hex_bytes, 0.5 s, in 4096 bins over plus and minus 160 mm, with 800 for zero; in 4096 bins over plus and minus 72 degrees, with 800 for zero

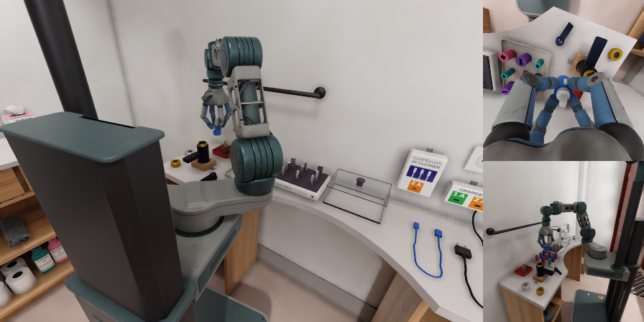R -103 315 926, -2 100 6, -44 -6 90, 29, tips 0 -24 157, 23 0 157, 0 24 158, -25 0 157. Base. Camera 1351, 1 47 88, 100 -1 0

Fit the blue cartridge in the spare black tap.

A35B77A4386780E835E98800800800800800800800800800800800800800800800
